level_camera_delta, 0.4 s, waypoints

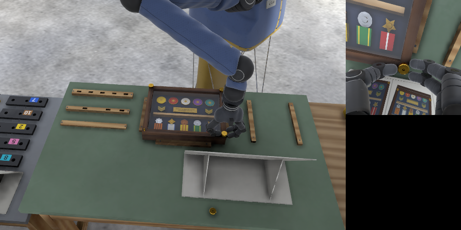R 225 1031 733, 0 100 0, 100 0 9, 24, tips 0 -24 159, 15 22 160, -15 22 160. Base. Camera 1094, 1 78 63, 100 -1 0

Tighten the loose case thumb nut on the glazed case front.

R500500500500413499501i500499500m500500500 B500500500
